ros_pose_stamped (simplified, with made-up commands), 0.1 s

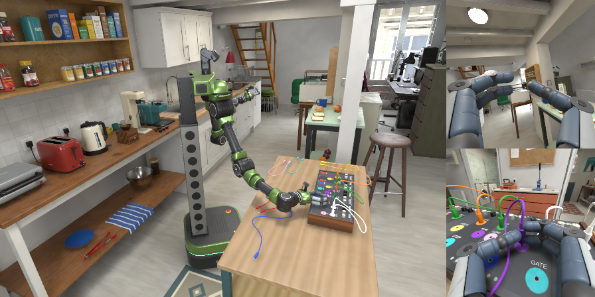R 518 -728 92, 97 -25 -5, -24 -97 10, 2, tips 0 -7 126, 12 11 130, -12 11 130. L 501 469 448, 69 52 51, 69 -69 -22, 21, tips 0 20 130, 12 -18 131, -12 -18 131. Base. Camera -171 -1774 877, 15 91 -39, 98 -18 -5
right_pose: {position: {x: 0.5184, y: -0.7280, z: 0.0920}, orientation: {x: 0.722, y: -0.056, z: 0.679, w: 0.119}}
right_gripper: {position: 0.0016}
right_thumb: {thumb_x: 0.0000, thumb_y: -0.0075, thumb_z: 0.1255}
right_index: {index_x: 0.0115, index_y: 0.0113, index_z: 0.1302}
right_middle: {middle_x: -0.0115, middle_y: 0.0112, middle_z: 0.1303}
left_pose: {position: {x: 0.5014, y: 0.4695, z: 0.4485}, orientation: {x: -0.487, y: -0.096, z: -0.781, w: 0.379}}
left_gripper: {position: 0.0209}
left_thumb: {thumb_x: 0.0000, thumb_y: 0.0197, thumb_z: 0.1295}
left_index: {index_x: 0.0115, index_y: -0.0183, index_z: 0.1307}
left_middle: {middle_x: -0.0115, middle_y: -0.0184, middle_z: 0.1306}
base: {forward: 0.0000, left: 0.0000, turn_left: 0.000}

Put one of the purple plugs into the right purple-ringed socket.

right_pose: {position: {x: 0.5188, y: -0.7285, z: 0.0894}, orientation: {x: 0.723, y: -0.057, z: 0.678, w: 0.119}}
right_gripper: {position: 0.0000}
right_thumb: {thumb_x: 0.0000, thumb_y: 0.0102, thumb_z: 0.1124}
right_index: {index_x: 0.0115, index_y: -0.0056, index_z: 0.1189}
right_middle: {middle_x: -0.0115, middle_y: -0.0072, middle_z: 0.1185}
left_pose: {position: {x: 0.5018, y: 0.4691, z: 0.4483}, orientation: {x: -0.487, y: -0.095, z: -0.781, w: 0.380}}
left_gripper: {position: 0.0208}
left_thumb: {thumb_x: 0.0000, thumb_y: 0.0196, thumb_z: 0.1296}
left_index: {index_x: 0.0115, index_y: -0.0182, index_z: 0.1308}
left_middle: {middle_x: -0.0115, middle_y: -0.0189, middle_z: 0.1308}
base: {forward: 0.0000, left: -0.0002, turn_left: 0.000}
